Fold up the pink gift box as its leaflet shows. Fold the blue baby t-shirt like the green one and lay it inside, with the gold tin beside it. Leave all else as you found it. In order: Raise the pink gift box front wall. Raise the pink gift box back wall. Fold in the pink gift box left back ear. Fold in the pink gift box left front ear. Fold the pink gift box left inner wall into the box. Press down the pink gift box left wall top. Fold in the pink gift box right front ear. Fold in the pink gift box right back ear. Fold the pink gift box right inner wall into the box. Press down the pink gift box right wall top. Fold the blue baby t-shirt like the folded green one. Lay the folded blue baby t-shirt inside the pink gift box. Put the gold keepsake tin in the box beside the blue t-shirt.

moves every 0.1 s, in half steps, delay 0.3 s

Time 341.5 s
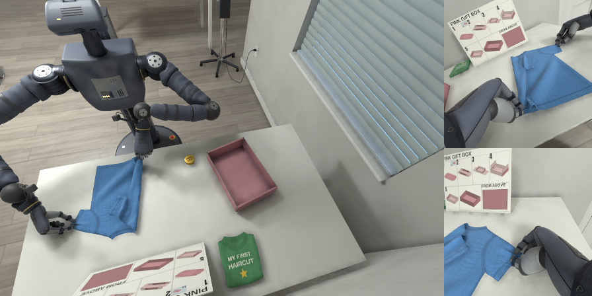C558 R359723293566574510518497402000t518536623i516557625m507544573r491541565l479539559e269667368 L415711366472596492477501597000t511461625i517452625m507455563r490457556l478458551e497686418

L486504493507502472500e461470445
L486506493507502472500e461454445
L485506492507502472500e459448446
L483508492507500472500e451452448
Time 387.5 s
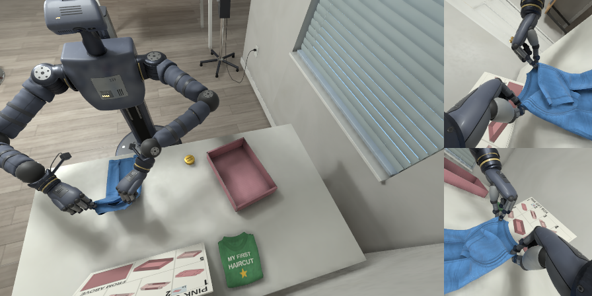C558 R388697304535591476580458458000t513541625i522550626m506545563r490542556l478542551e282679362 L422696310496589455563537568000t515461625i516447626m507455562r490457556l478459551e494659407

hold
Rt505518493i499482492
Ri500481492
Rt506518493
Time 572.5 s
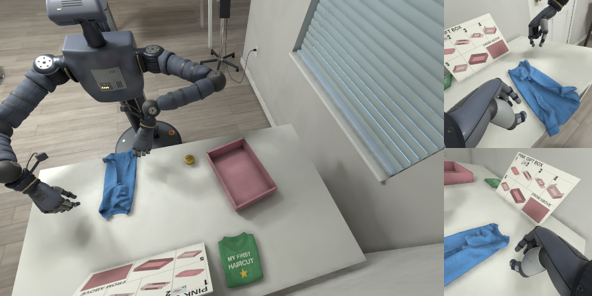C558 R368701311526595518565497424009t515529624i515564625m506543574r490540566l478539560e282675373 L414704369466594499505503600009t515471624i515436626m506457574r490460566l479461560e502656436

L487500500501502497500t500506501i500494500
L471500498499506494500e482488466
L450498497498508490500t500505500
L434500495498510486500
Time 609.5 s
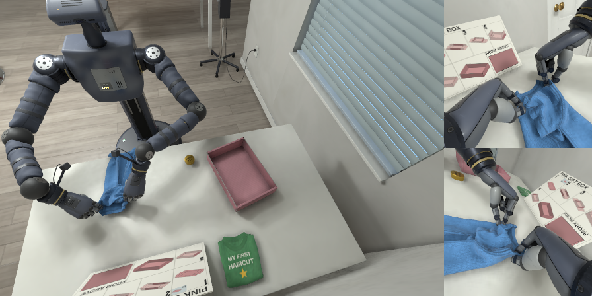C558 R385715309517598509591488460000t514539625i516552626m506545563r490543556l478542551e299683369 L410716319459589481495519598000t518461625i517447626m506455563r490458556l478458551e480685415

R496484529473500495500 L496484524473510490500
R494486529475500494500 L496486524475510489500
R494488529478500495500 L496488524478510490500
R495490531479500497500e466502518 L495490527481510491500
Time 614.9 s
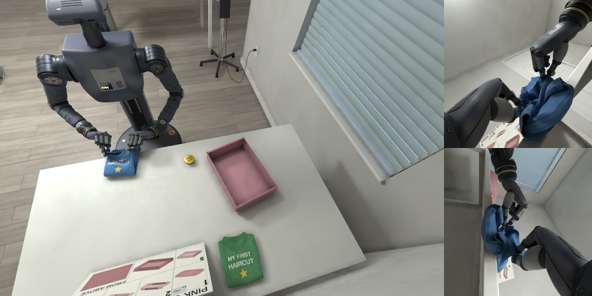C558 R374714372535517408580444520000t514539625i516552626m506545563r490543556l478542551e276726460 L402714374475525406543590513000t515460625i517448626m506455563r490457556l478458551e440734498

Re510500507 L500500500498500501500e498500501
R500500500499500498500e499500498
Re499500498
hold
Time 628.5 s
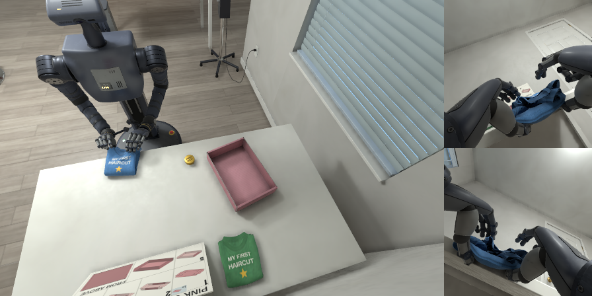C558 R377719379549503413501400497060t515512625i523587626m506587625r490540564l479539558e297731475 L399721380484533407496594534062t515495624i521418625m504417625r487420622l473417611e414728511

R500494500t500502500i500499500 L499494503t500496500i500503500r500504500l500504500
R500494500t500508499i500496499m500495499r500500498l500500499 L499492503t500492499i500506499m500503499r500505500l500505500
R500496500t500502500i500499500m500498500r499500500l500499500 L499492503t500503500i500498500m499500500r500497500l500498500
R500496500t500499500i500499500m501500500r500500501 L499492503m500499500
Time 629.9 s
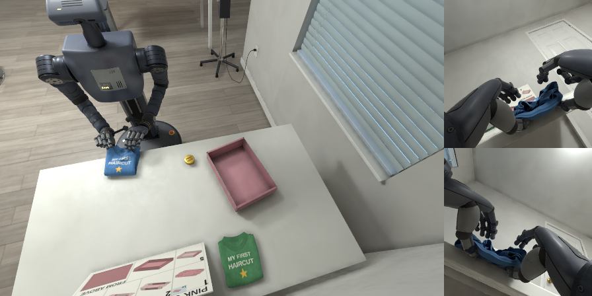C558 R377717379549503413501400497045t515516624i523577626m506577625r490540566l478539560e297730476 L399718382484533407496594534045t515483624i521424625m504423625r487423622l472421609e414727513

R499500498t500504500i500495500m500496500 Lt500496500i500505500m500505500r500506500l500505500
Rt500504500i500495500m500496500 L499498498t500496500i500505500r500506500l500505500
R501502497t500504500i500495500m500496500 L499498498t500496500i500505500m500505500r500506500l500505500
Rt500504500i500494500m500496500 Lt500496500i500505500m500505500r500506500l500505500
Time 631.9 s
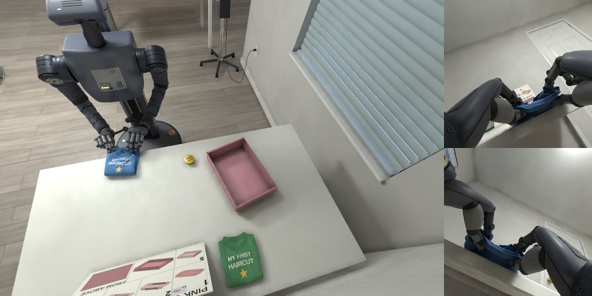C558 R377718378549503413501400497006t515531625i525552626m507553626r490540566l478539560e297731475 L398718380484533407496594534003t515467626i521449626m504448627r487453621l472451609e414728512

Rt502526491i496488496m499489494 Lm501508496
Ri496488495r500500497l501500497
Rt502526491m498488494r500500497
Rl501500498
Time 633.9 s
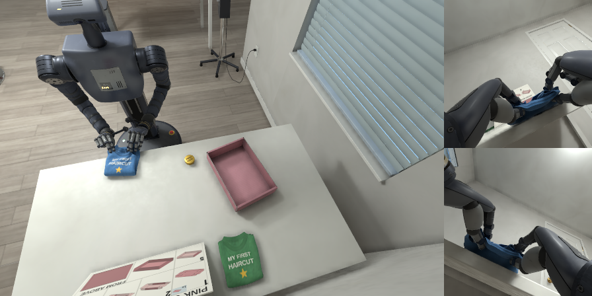C558 R377718378549503413501400497003t516533625i525551626m509552626r490543556l478542551e297731475 L398718380484533407496594534001t514463626i518447626m504447627r487453621l472451609e418729511

Le528504494
Le530504493
Le532504492
Le535504490
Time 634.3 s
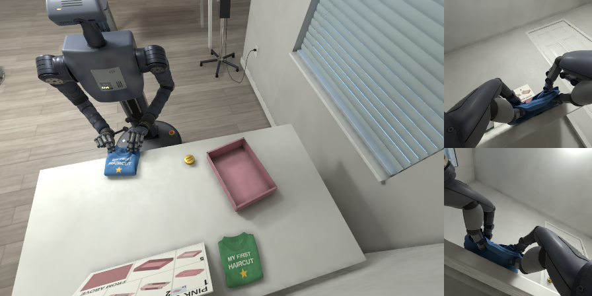C558 R377718378549503413501400497003t516533625i525551626m509552626r490543556l478542551e297731475 L398718380484533407496594534001t514463626i518447626m504447627r487453621l472451609e424730510

Le539504489
Le542504487
Le549504482
Le557502476
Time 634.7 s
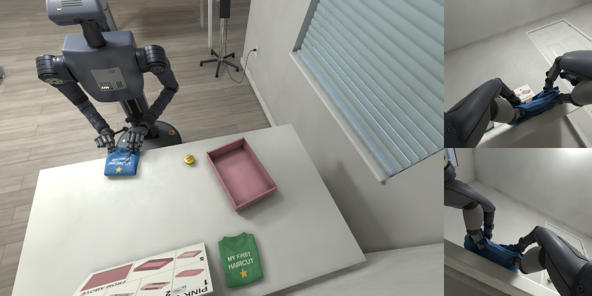C558 R377718378549503413501400497003t516533625i525551626m509552626r490543556l478542551e297731475 L398718380484533407496594534001t514463626i518447626m504447627r487453621l472451609e431731508

Le565500470
Le571498463
Le577496453
Le580492445
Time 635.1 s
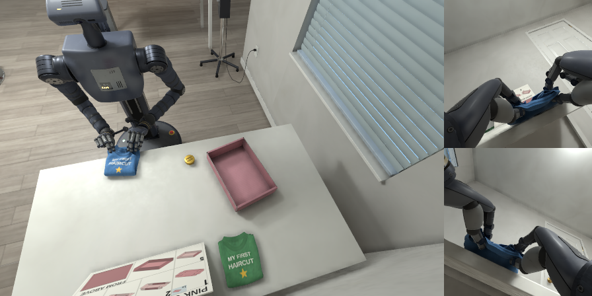C558 R377718378549503413501400497003t516533625i525551626m509552626r490543556l478542551e297731475 L398718380484533407496594534001t514463626i518447626m504447627r487453621l472451609e441731505

Le579488437
Le570484437
Re479500479 Le542488458
Re460502457
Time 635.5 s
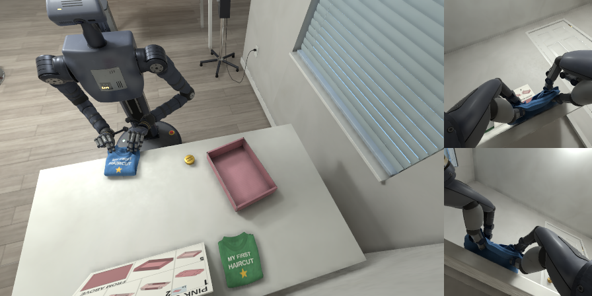C558 R377718378549503413501400497003t516533625i525551626m509552626r490543556l478542551e297731475 L398718380484533407496594534001t514463626i518447626m504447627r487453621l472451609e457730495

Re452502445
Re454500440
Re456496434
Re459494431
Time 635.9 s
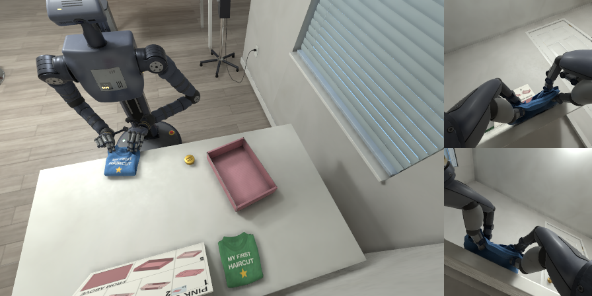C558 R377718378549503413501400497003t516533625i525551626m509552626r490543556l478542551e293731471 L399718380484533407496594534001t514463626i518447626m504447627r487453621l472451609e467728486

Re463492429
Re467492425
Re471488423
R500498500502500499500e478488433 L502498499503500501500
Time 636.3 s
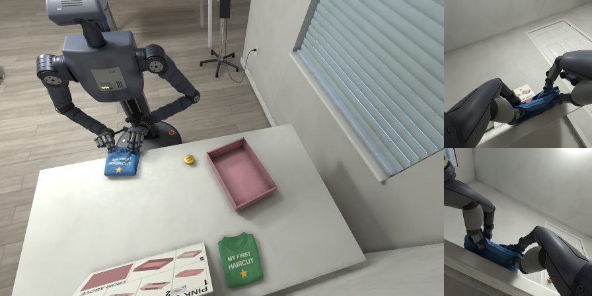C558 R377718378549503413501400497003t516533625i525551626m509552626r490543556l478542551e283730457 L398718380484533407496594534001t514463626i518447626m504447627r487453621l472451609e467728486

R500490500509500500500e487492473 L501490497510500502500
R499480498514500502500e493496512 L501480497514500502500
R499474498517500503500e495498527 L501474497517498503500
R500472496519500502500e498500525 L500472496519500502500
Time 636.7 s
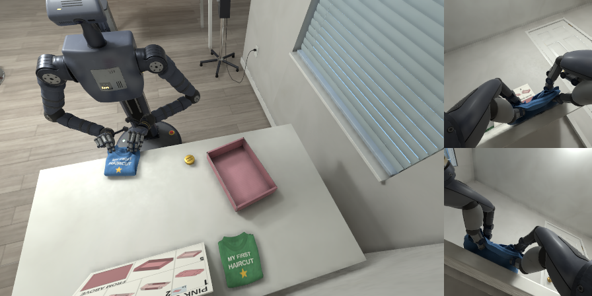C558 R377718378549504413500400495003t516533625i525551626m509552626r490543556l478542551e277728442 L399718380484534407496593536001t514463626i518447626m504447627r487453621l472451609e467728486

R501470493521500501500e503502525 L500470491521500501500
R501468493521500503500e506502528 L502468490521500501500
R502466490521500503500e514506529 L501466488521500503500
R501464488521500503500i496489496e520508528 L500466487521500503500
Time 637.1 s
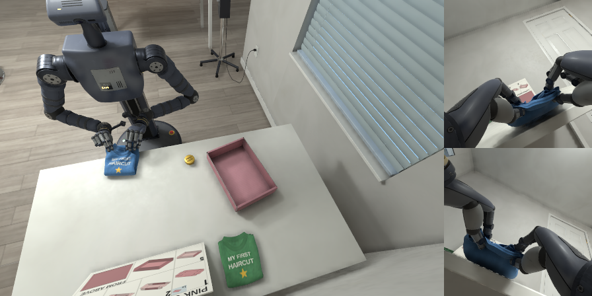C558 R377713377549517414502402482003t515533625i525551626m509552626r490543556l478542551e276728445 L399713379483546413494588547001t514463626i518447626m504447627r487453621l472451609e464729486

R500464487521500501500e526512523 L502468486521500501500
R500468487519500502500e526512514 L501476488516500501500
R501480493512500501500t502527490i496488495 L499488494
Rm497488494 L499498498503500501500
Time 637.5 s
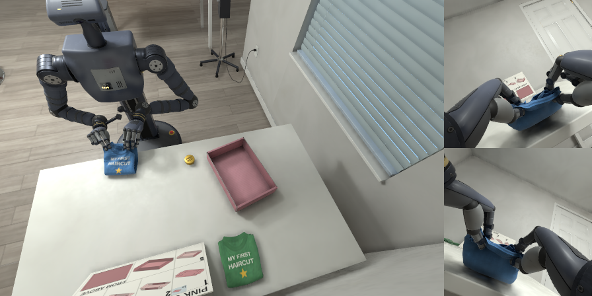C558 R377706375548531418504406466003t515533626i525551626m509552626r490543556l478542551e279729451 L399706377483559421492579560001t513463626i518447626m504447627r487453621l472451609e464731477

hold
Rt502528490 L500500500
Rm496487494
hold
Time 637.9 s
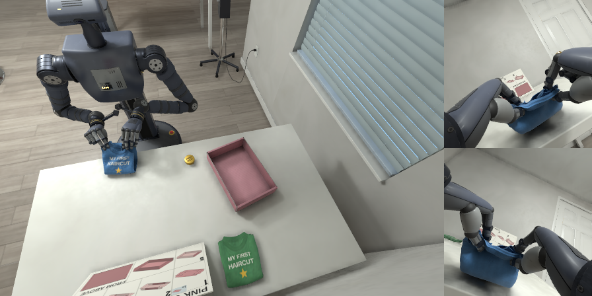C558 R378703374548537421504409460003t515532626i526549625m509552626r490543556l478542551e282731453 L399704376482563424492576565001t513464626i518447626m504447627r487453621l472451609e464731470

hold
hold
hold
R500496500 L500496500e497496504
R500488500e500488500 L500488500e497490504
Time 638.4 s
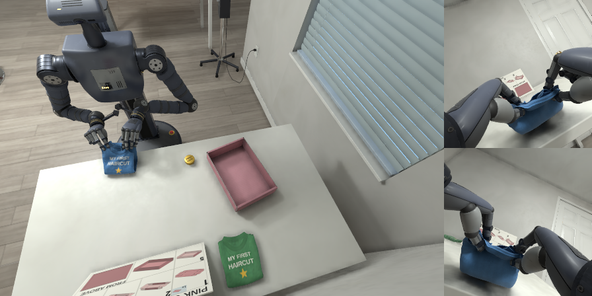C558 R378703374548537421504408460003t514532626i526549625m506551627r490543556l478542551e282731453 L399704376482563424492576565001t513463626i518447626m504447627r487453621l472451609e464731470

R500480500e500480500 L500480500e499480503
R500472500e500472500 L500472500e500472500
R500466500e500466500 L500466500e500464500
R500458500e500460500 L500460500e500460500
R500452500e502458499 L500452500e500458496
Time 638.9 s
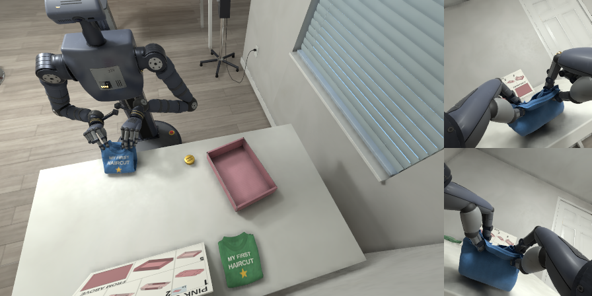C558 R378701374548537421504408460003t514532626i526549625m506551627r490543556l478542551e282728453 L399702376482563424492576565001t513464626i518447626m504447627r487453621l472451609e463729470

R500446500e503458496 L500446500e500458491
R500450500e501460497 L500450500e499458494
R500456500e500458500 L500456500e499458498
R500460500e500458500 L500458500e501458502
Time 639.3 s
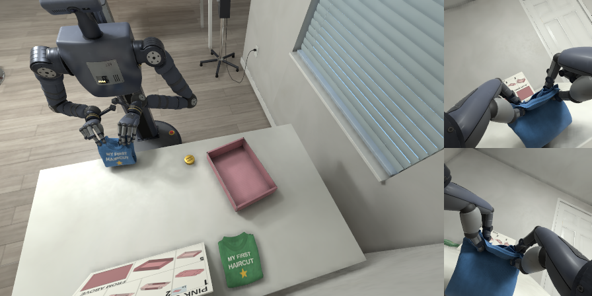C558 R378693374548537421504408460003t514532626i526549625m506551627r490543556l478542551e282720453 L399694376482563424492576565001t513463626i518447626m504447627r487453621l472451609e463721470

R500460500e500458500 L500458500e501458502
R500458500e500458500 L500458500e501458502
R500458500e500458500 L500458500e500458500
R500460500e500458500 L499460503e501458502
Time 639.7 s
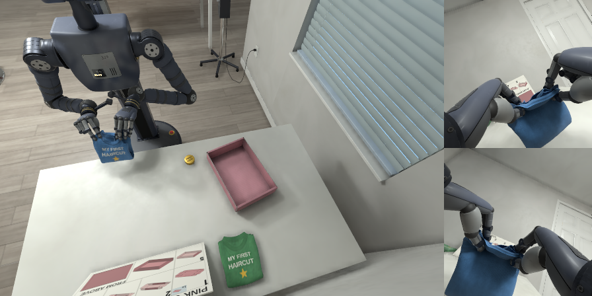C558 R378683374548537421504408460003t514532626i526549625m506551627r490543556l478542551e283711453 L399684376482563424492576565001t513463626i518447626m504447627r487453621l472451609e463712469

R500458500e500458500 L499458503e502458499
R500458500e500458500 L500458500e500458500
R500456500e500458500 L500456500e500458500
R500458500e500458500 L500458500e500458500
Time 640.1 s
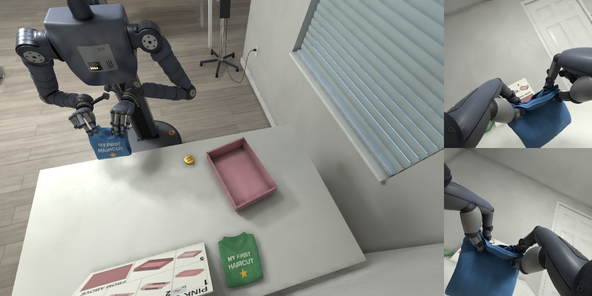C558 R378673373548537421504408460003t514532626i526549625m506551627r490543556l478542551e283702453 L399673376482563424492576565001t513463626i518447626m504447627r487453621l472451609e463703469

R500458500e500458500 L500460500e501458502
R501458502e500458500 L500458500e500458500
R501458502e500458500 L500458500e500458500
R500460500e498458501 L500458500e501458502
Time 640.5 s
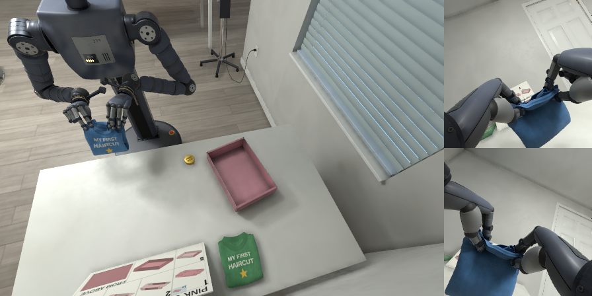C558 R378663373548537421504408460003t514532626i526549625m506551627r490543556l478542551e283693453 L399664376482563424492576565001t513463626i518447626m504447627r487453621l472451609e463693469

R500458500e500458500 L500458500e500458500
R498458501e498458501 L500458500e501458502
R498458501e500458500 L500458500e500458500
R500458500e500458500 L500458500e500458500
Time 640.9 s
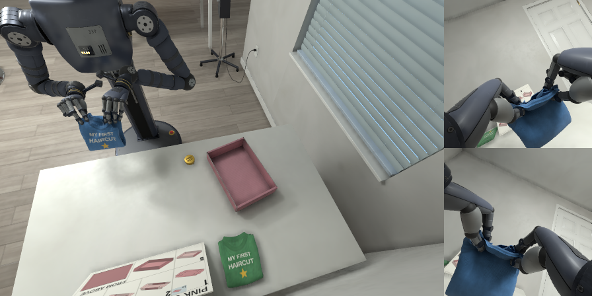C558 R378655374548537421504408460003t514532626i526549625m506551627r490543556l478542551e283684453 L399655376482563424492576565001t513463626i518447626m504447627r487453621l472451609e463684469

R500456500e502458499 L500456500e500458500
R500458500e500458500 L500458500e500458500
R500460500e500458500 L500460500e501458502
R500458500e500458500 L500458500e500458500
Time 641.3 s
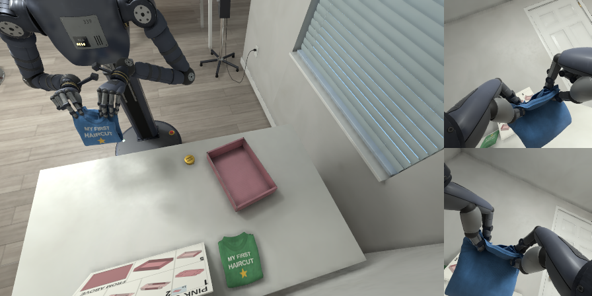C558 R378646374548537421504408460003t514532626i526549625m506551627r490543556l478542551e283675453 L399646376482563424492576565001t513463626i518447626m504447627r487453621l472451609e463675469

R500458500e500458500 L500458500e500458500
R500458500e500458500 L500458500e501458502
R500458500e500458500 L500458500e501458502
R500458500e500458500 L500458500e501458502
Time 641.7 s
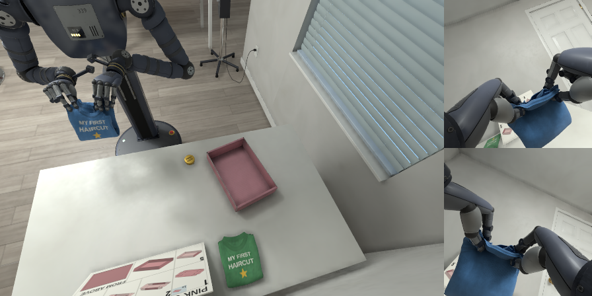C558 R378638374548537421504409460003t514532626i526549625m506551627r490543556l478542551e283666453 L399638376482563424492576565001t513463626i518447626m504447627r487453621l472451609e463666469

R500460500e498458501 L500460500e501458502
R500464500e498456501 L500464500e503458505
R500472500e496458502 L500472500e502458510
R501480502e496470502 L501480502e502472508
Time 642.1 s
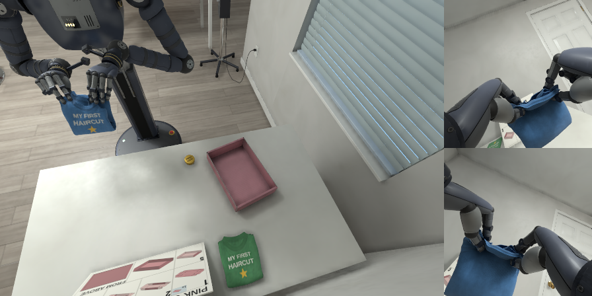C558 R378627374548537421504408460003t514532626i526549625m506551627r490543556l478542551e283657453 L399628376482563424492576565001t513463626i518447626m504447627r487453621l472451609e463657469

R501488502e498486501 L501488502e500486504
R500494500 L500494500
hold
hold
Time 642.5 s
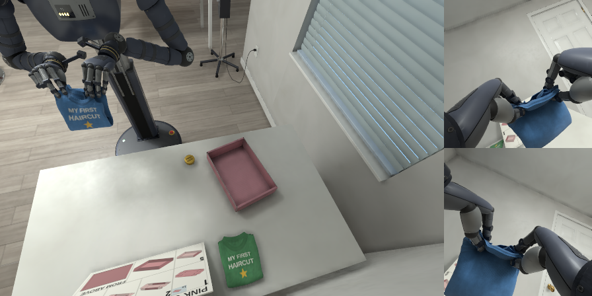C558 R378621374548537421504408460003t514532626i526549625m506551627r490543556l478542551e282648453 L399622376482563424492576565001t513463626i518447626m504447627r487453621l472451609e463649471

hold
hold
hold
hold
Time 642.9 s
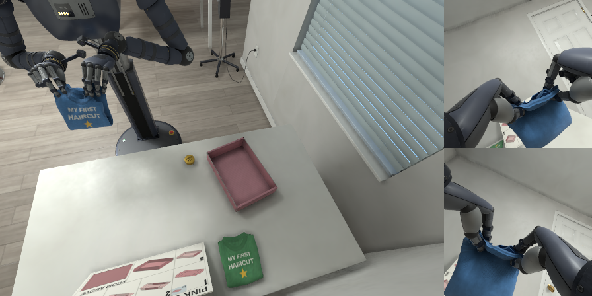C558 R378621373548537421504409460003t514532626i526549625m506551627r490543556l478542551e282648453 L399622376482563424492576565001t513463626i518447626m504447627r487453621l472451609e463649471

hold
B500500504
B500500512
B500500521
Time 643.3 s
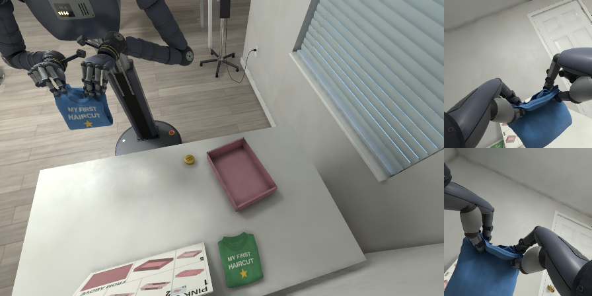C558 R378621374548537421504408460003t514532626i526549625m506551627r490543556l478542551e282648453 L399621376482563424492576565001t513463626i518447626m504447627r487453621l472451609e463649471

B500500529
B500500536
B500500543
B500500550
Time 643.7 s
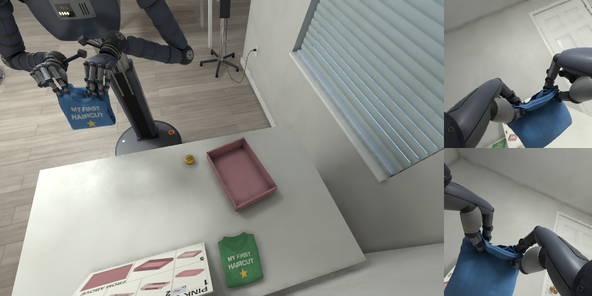C558 R380621374550537422505408460003t514532626i526549625m506551627r490543556l478542551e283648450 L401621377484563424490576565001t513463626i518447626m504447627r487453621l472451609e463649474

L503500501 B500500556
R501500502 B500500562
B500500567
B500500571
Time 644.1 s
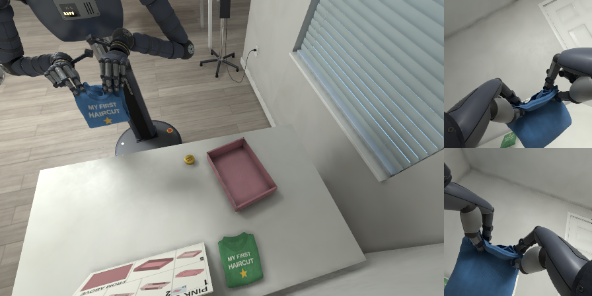C558 R393621376560537429511408461003t514532626i526549625m506551627r490543556l478542551e287648440 L414621382494563422482576563001t513463626i518447626m504447627r487453621l472451609e463649485

B500500575
B500500579
R501498502 B500500582
B501500583
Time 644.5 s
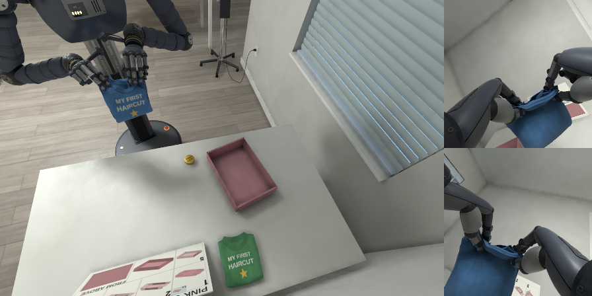C558 R410621382571537440517408463003t515532626i526549625m506551627r490543556l478542551e295648425 L429621391507563423472576559001t513463626i518447626m504447627r487453621l472451609e459649504

B501500584
B500500585
B500500585
R498500501m499488493 B500500583
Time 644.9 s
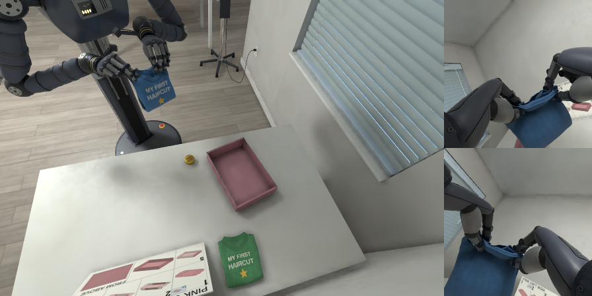C558 R433621396584537461526408469003t515532626i526549625m506551627r490543556l478542551e310648409 L450621410528563427457576549001t513463626i518447626m504447627r487453621l472451609e450649525

B500500581
B500500578
B500500574
B500500570
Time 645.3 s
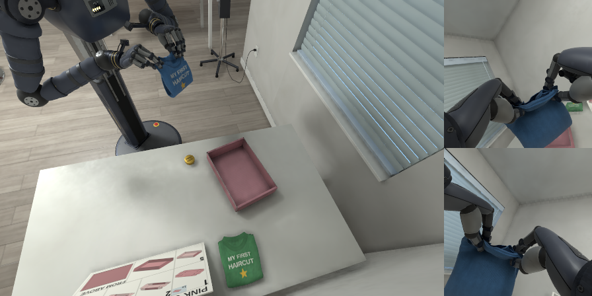C558 R451621415591537483533408477003t515532626i526549625m505551627r490543556l478542551e329648396 L464621432545563436446576537001t513463625i518447626m504447627r487453621l472451609e435649543

B500500565
B500500560
B500500553
R499500498 B501500547
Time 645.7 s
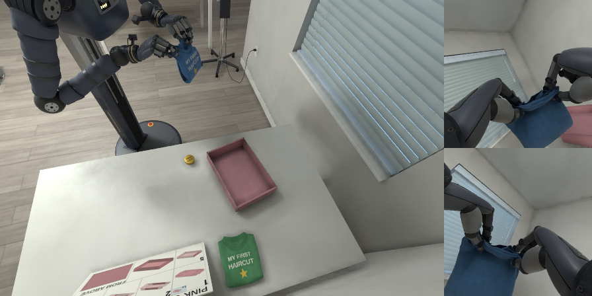C558 R463621435593537504537409485002t514532626i526549625m501550626r490543556l478542551e347648389 L471621455558563448439576524001t513463625i518447626m504447627r487453621l472451609e418649556

B501500540
B500500533
L499500498 B500500525
R499498498 B500500517
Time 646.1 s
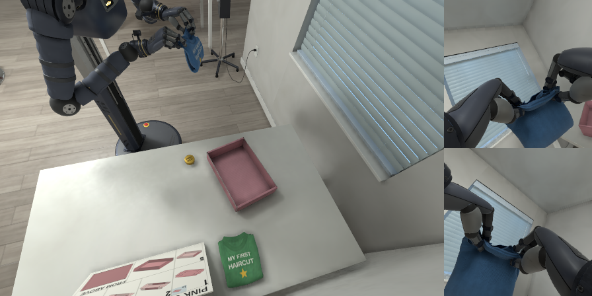C558 R468621451591537519539408491002t514532626i526549625m502550626r490543556l478542551e362648387 L473621472566563458436576514001t513463625i518447626m504446627r487453621l472451609e405649563

R498498496 L499498498 B500500509
B502500502
B509500499
B519500499
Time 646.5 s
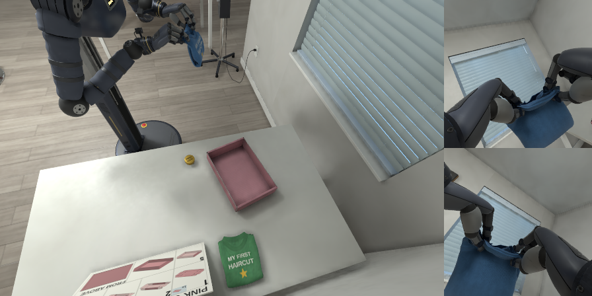C558 R470621458589537526540408494002t514532626i526549625m502550626r490543556l478542551e369648386 L473621479569563463435576509001t512463625i518447626m504446627r487453621l472451609e397649566

B530500500
B539500501
L509504500 B548500501
B555500501
